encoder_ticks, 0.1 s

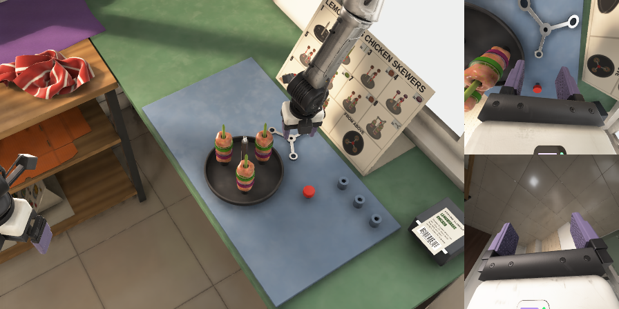R joints 75 5 -89 63 -103 83 -122, 598 19 396, 0 0 -100, 0 100 0, 94. L joints -3 78 -73 99 44 -27 61, 108 504 128, -9 -2 -100, -26 97 0, 56. Torso joints 634. Base. Camera 917 436 1219, -54 -7 -84, -13 99 0
2903,2111,1034,2767,876,2991,664,94,2009,2936,1222,3179,2548,1735,2742,56,634,0,0,2048

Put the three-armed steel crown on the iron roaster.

2903,2110,1034,2766,876,2991,664,94,1949,2879,1251,3122,2365,1777,2831,56,634,0,0,2048
